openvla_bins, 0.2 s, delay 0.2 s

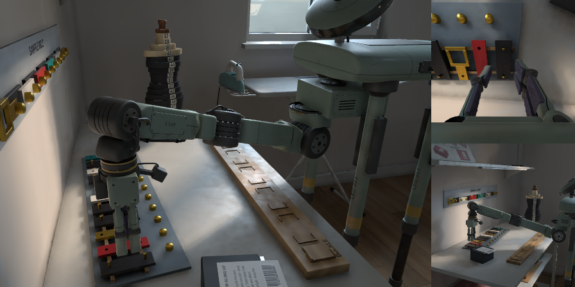R -177 184 695, -2 93 37, 37 35 -86, 46. Base. Camera 514, 2 -93 -37

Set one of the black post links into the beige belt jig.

128 132 130 128 128 128 97 128 128 128
